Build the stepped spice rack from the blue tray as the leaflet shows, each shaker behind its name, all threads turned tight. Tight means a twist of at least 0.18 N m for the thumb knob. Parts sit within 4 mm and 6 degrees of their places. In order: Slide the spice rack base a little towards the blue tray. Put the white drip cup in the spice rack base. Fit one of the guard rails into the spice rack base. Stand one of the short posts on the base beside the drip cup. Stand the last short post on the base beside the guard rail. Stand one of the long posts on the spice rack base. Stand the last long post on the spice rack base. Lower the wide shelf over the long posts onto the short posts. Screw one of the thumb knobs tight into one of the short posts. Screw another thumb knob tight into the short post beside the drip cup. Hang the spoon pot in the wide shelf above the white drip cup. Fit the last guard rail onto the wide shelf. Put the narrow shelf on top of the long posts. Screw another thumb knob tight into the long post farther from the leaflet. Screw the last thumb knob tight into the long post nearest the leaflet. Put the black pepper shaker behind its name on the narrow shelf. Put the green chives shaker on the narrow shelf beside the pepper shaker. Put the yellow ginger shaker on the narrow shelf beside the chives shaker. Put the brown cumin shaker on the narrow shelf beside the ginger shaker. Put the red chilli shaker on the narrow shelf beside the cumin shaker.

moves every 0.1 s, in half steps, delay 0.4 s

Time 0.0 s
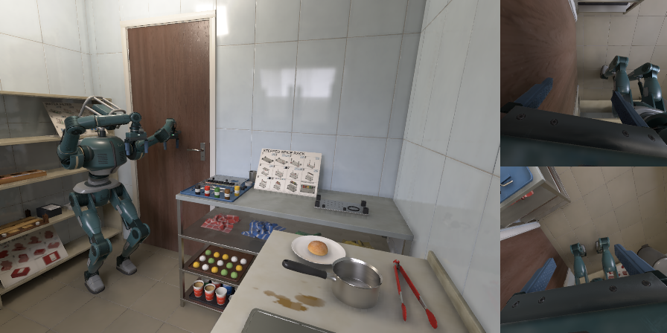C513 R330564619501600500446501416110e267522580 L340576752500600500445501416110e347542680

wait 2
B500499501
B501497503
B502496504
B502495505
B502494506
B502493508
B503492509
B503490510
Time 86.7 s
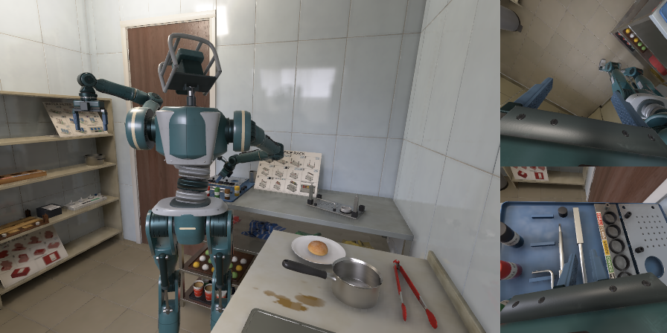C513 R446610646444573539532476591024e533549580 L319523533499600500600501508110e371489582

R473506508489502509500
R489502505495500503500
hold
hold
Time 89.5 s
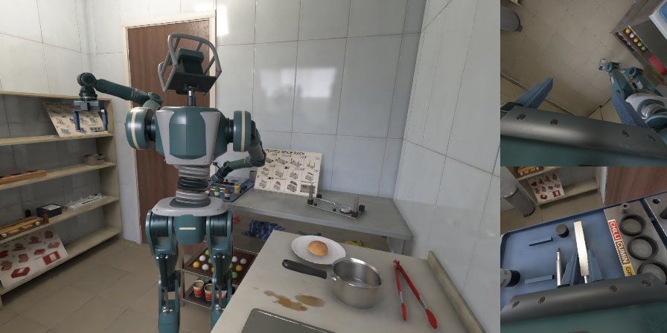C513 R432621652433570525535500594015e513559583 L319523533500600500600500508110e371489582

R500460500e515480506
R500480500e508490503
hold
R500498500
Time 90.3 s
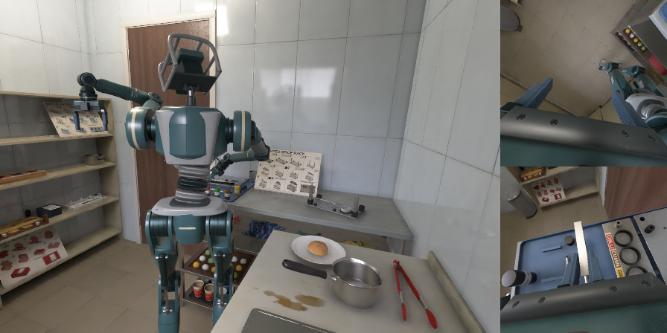C513 R432609652433570525535500594015e519552585 L319523533499600500600500508110e371489582

B505480476
B506478475
B505481479
B503490488
hold
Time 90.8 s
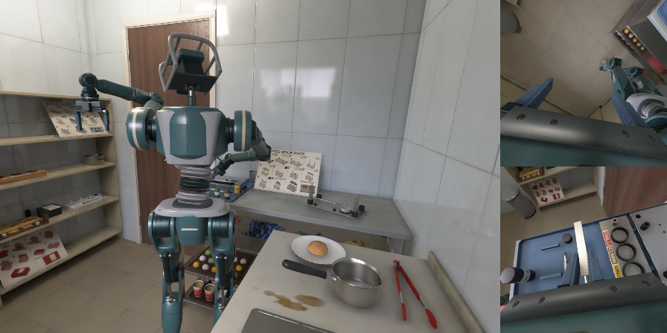C513 R442609654434570528539500592015e526552584 L325523539500600500600500504110e379489587

hold
hold
hold
hold
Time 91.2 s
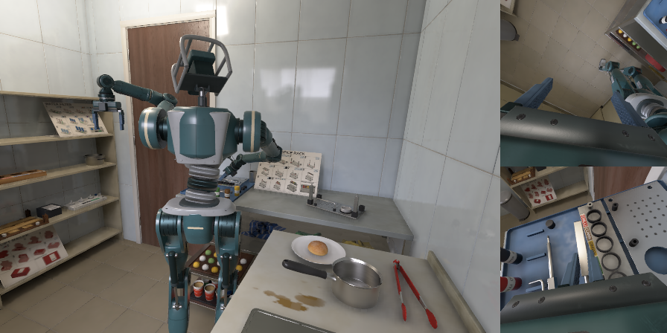C513 R454609656435570531543500590015e535552582 L332522546499600500600501500110e388489591

hold
hold
hold
R511498495498500498500
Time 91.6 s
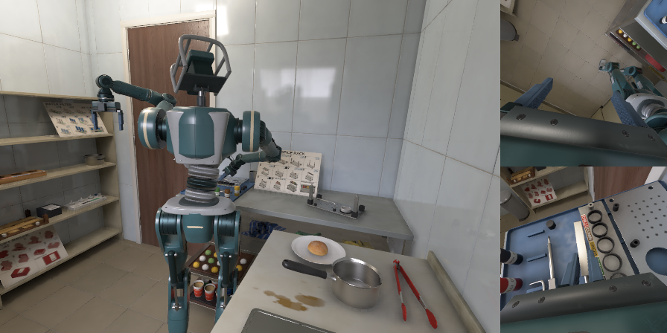C513 R453609656435570531543500590015e534552582 L331523545499600500600501500110e387489591

R526494487497500495500
R552488477493500493500
R573484468487500488500
R586480461486502486500
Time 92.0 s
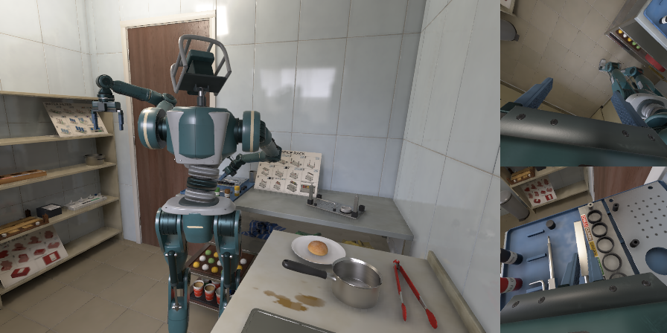C513 R453609656436570531543500590015e535551582 L331523546500600500600500500110e388489591

R589478458486502484500
R591478456486500484500e560460474
R592478458486500484500e556458471
R592480458484502484500
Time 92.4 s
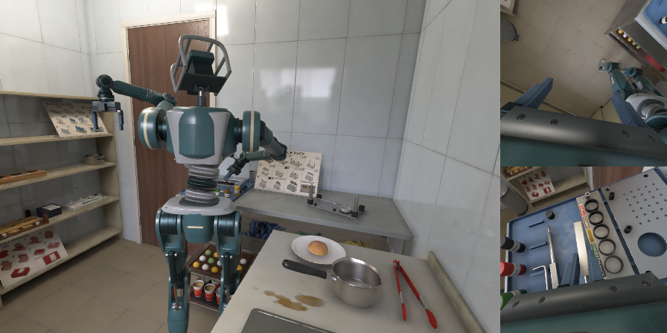C513 R466606650441576526543502590015e546546578 L331523546500600500600500500110e388489591

R592480458484502484500
R593478456486500484500
R592476458486502484500
R592476458486502484500
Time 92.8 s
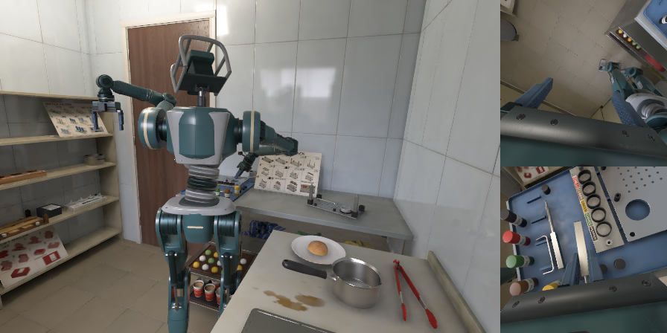C513 R485602641451585519545506589015e559538572 L331523546500600500600500500110e388489591

R592478458486502484500
R592478458486502484500e531466464
R592478458486502484500e530472460
R593476456486502482500e525478461
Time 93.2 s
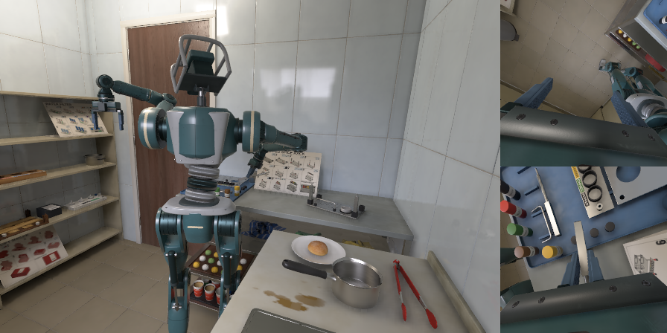C513 R505597632462592511547510587015e568533563 L331523545500600500600500500110e388489591

R595478456486502482500e523480461
R594476458488502482500e522480461
R592476458488502482500e520482460
R592476458488502482500
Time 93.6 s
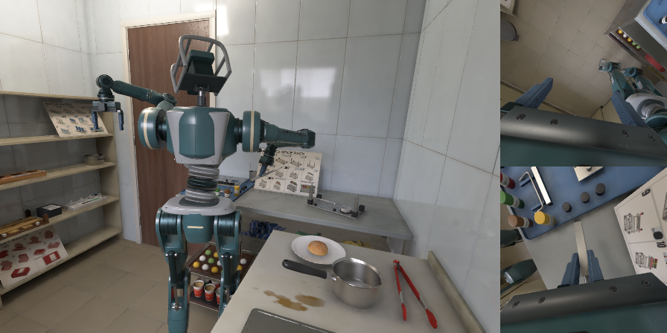C513 R525593622473596502550512586015e574527554 L331523546500600500600500500110e388489591

R592478458488502482500
R592476458488502482500
R592476458486502482500
R592476458488502482500
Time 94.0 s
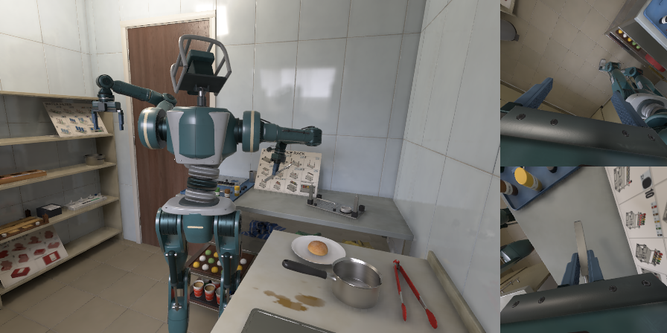C513 R545588613486599494553513584015e579523545 L331523545500600500600501500110e388489591

R592474458488502482500
R592474458488504482500
R592476458489502480500
R592476458491502481500
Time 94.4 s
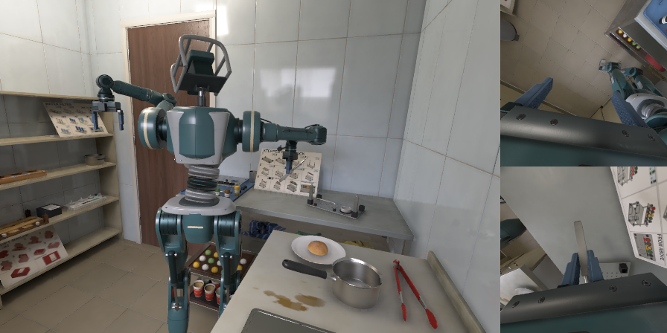C513 R568582603500599484557513581015e581521538 L331523546500600500600500500110e388489591

R592476460491502481500
R592478460491502481500
R592484458491502481500
R592500458491502481500
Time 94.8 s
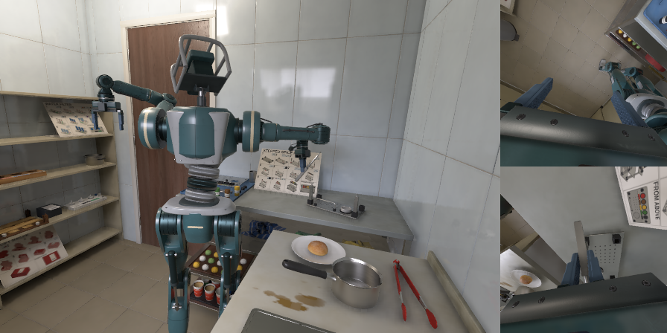C513 R586578595511597477559512580015e583519531 L331523546500600500600500500110e388489591

R592516458489502480500
R592530460491502481500
R592536460491502481500
R592538458491500481500
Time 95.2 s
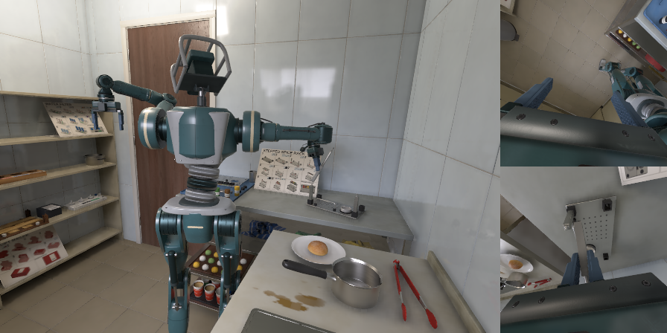C513 R608574584525592469563508577015e583519527 L331523545500600500600500500110e388489591

R590538458493500481500
R590538460493500479500
R590538462493500479500
R588538463493500481500e496514532
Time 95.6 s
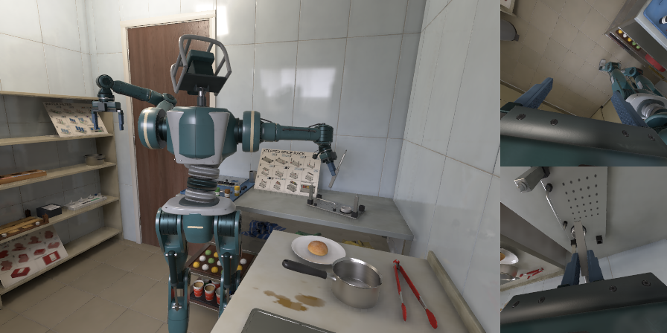C513 R626581576535586462565506576015e583520527 L331523545500600500600500500110e388489591

R581534467492500483500e493516537
R558524478496500487500
R534514486497500492500
R515508494
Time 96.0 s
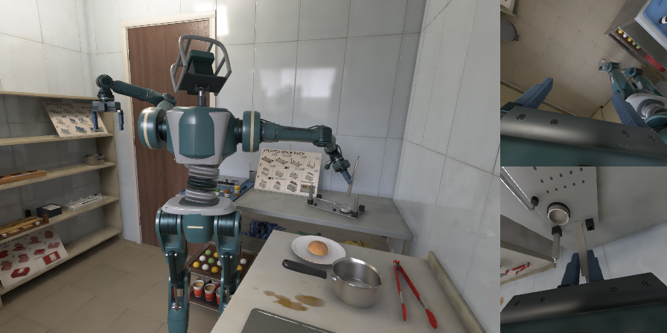C513 R645589567547577457566501575015e583523531 L331523545500600500600500500110e388488591

hold
R500500502
R500500502
hold
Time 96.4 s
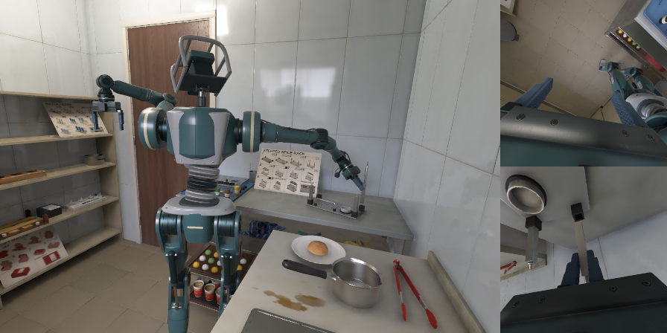C513 R656594562552572454567499574015e582526536 L331523546500600500600500500110e388489591

hold
R500502502
R498506502
R497512504
R498516502500498498500
R498518502
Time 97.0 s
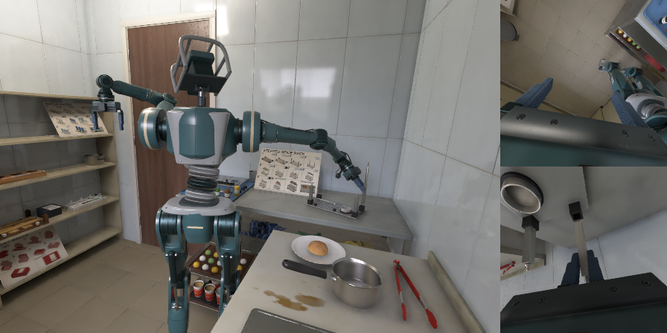C513 R657594563553572454567499574015e581526536 L331523545499600500600501500110e388489591

R500516500
R500510500
R500506500
hold
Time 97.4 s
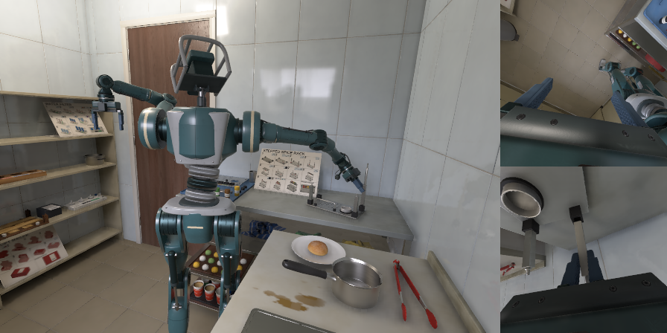C513 R656597563554571455566498575015e581527537 L331523546499600500600501500110e388489591

hold
hold
R500504500
R500510500
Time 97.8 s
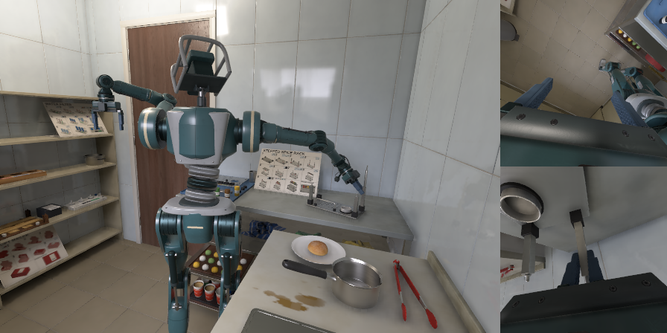C513 R656599563553571455566498575015e581528538 L331523546499600500600501500110e388489591

R500516500
R500520500
R500520500
R500518502
R500512500
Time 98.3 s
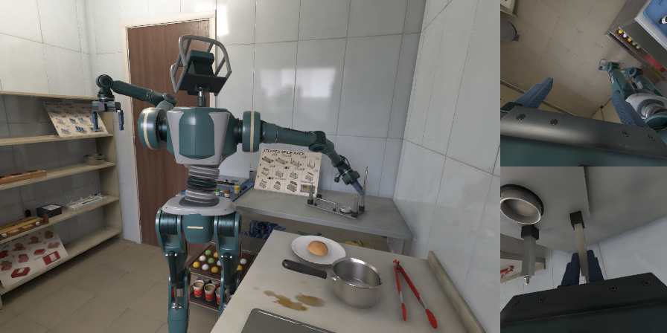C513 R656601563554571455566498575015e580529539 L331523545500600500600500500110e388489591

R500508500
hold
hold
R500506500500500502510
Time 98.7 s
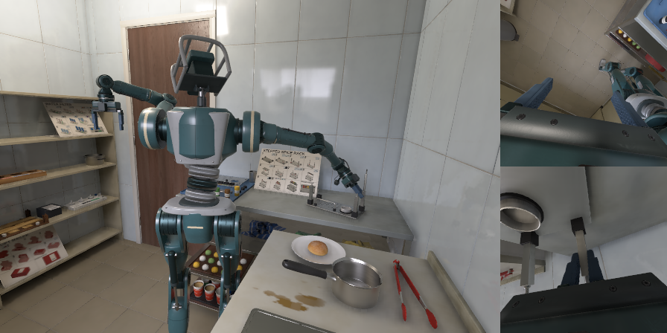C513 R656605563553571454566498575015e579531541 L331523545500600500600500500110e388489591

R500506500502500502509
hold
hold
R500498502
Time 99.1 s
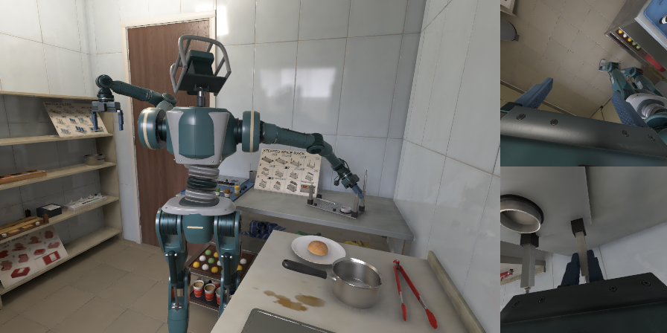C513 R656605563554571454566498575016e579532541 L331523545500600500600500500110e388489591

R497494504
R493486507
R486472512
R480458515
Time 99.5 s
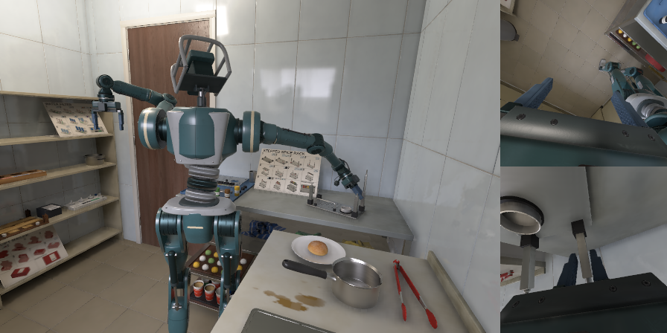C513 R656605563553572455566498575024e579532541 L331523545500600500600500500110e388489591

R482440514
R489426509
R495412503
R500404502
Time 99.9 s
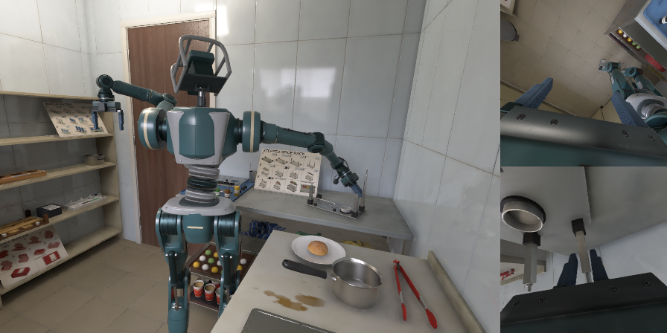C513 R653600566553572455566498575024e581528538 L331523546499600500600501500110e388489591

R500402500
R500410500
R500432498
R500456498
